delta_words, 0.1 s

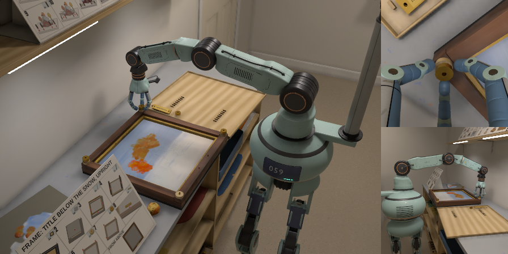R -217 1032 1592, 2 100 -1, -6 -1 -100, 33, tips 0 -24 146, 21 12 146, -21 12 147. Base. Camera 1110, 1 59 81, 100 -1 0

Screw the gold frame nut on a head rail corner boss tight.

R right 0 ccw 29 open 1t500500500i500499500m500500500 B500500500
